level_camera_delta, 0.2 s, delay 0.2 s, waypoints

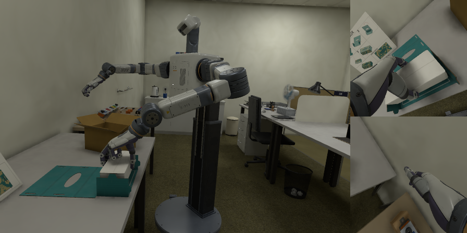R -543 171 1489, 0 100 0, -89 0 -46, 0, tips 64 96 80, 23 80 105, 5 85 111, -13 78 106, -31 68 91. L -187 327 755, -4 100 0, 100 4 2, 77, tips 15 -1 124, 23 -93 126, 6 -93 125, -10 -43 56, -22 -42 51. Base. Camera 394, 1 18 98, 100 -5 0

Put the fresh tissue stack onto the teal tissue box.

R500500501i499500500m500500501r500500500l500500500 L500528500500500500485t500489500i500505501m500505499r500501500l500500500 B500500500
